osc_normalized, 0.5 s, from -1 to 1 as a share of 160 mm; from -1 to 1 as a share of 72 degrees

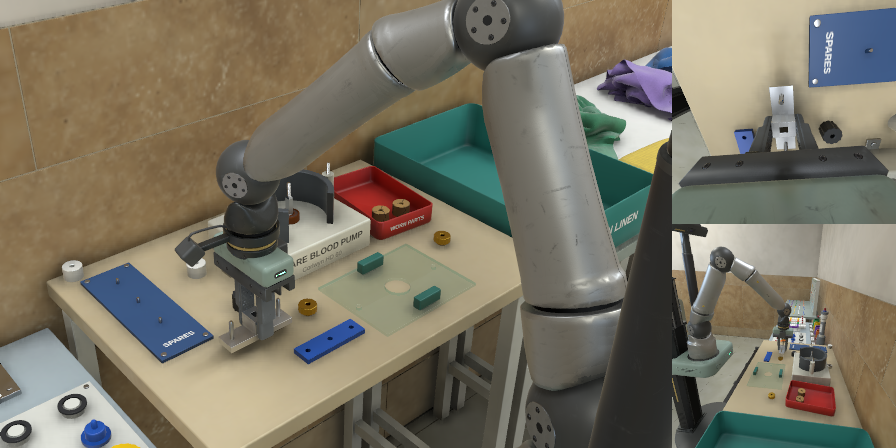R 482 74 30, 0 0 -100, 100 1 0, 30. Camera -239 576 710, 64 -57 -52, -66 -75 1

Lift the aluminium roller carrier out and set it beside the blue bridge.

[0.002, 0.000, -0.062, 0.000, 0.000, 0.000, 1.00]
